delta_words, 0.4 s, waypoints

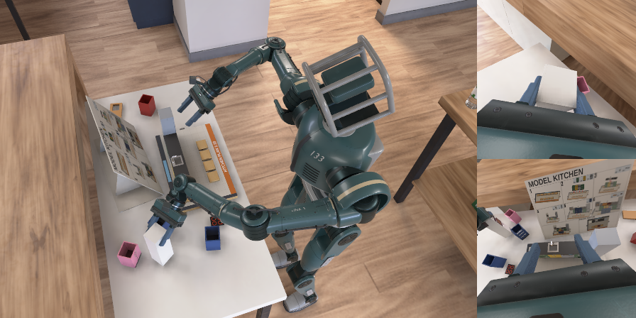R -182 1106 1030, -69 63 -36, -47 -1 88, 68. L -257 1232 590, -47 59 -66, -82 -1 58, 54. Base. Camera 1411, 2 80 60, 100 -2 0

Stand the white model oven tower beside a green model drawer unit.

R right 0 L right 34 up 19 away 25 cw 17 close 10 B500500500
